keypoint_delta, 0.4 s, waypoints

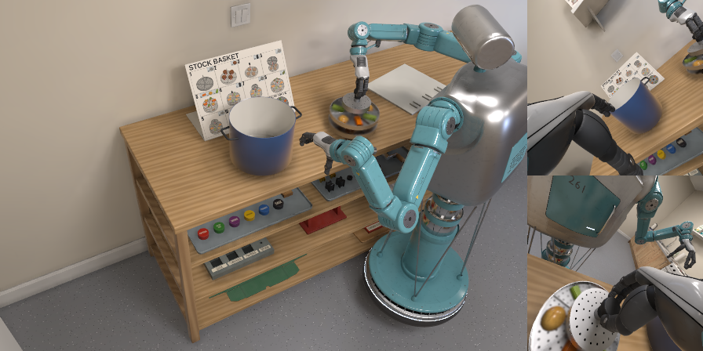R 410 1114 1609, 0 100 0, 5 0 -100, 29, tips 15 25 124, 24 69 125, 6 69 125. L 197 1036 1135, -20 94 28, 56 34 -76, 96, tips 15 12 123, 21 -106 124, 4 -106 125. Base. Camera 2128, 2 70 71, 100 -3 0

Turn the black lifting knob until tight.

R499500500520500480479500519t501521494i499489497m500490497 L500500500 B500500500
